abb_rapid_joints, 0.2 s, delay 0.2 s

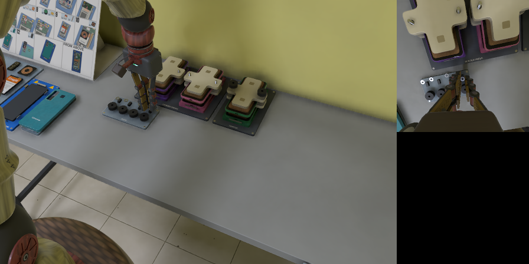R joints -22 23 32 87 0 37 23, 576 217 39, 0 0 -100, -3 -100 0, 9. Torso joints 195. Base. Camera 23 -338 744, 56 39 -73, 56 -83 -2
MoveAbsJ [-21.5,23.5,32.0,86.9,0.2,37.4,22.9], vmax, fine, tool0;
g_MoveTo 8.9;
Set_torso [194.7];
Set_base [0.0,0.0,0.0];

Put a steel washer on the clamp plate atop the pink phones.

MoveAbsJ [-19.7,20.7,29.0,86.2,0.1,44.0,20.2], vmax, fine, tool0;
g_MoveTo 8.6;
